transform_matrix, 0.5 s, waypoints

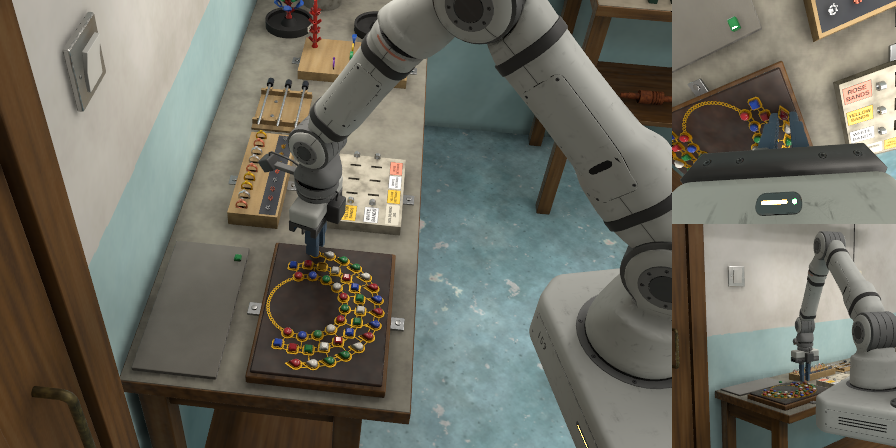R 457 -326 50, 0 0 -100, -52 -85 0, 15. Base. Camera 597 565 995, -14 -70 -70, -99 16 3
matrix: 0.852 -0.523 -0.001 0.457 -0.523 -0.852 0.002 -0.326 -0.001 -0.001 -1.000 0.050; gripper: 0.015
base: 0.000 0.000 0.000

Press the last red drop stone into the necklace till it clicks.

matrix: 0.852 -0.523 -0.001 0.458 -0.523 -0.852 0.001 -0.327 -0.001 -0.001 -1.000 0.051; gripper: 0.000
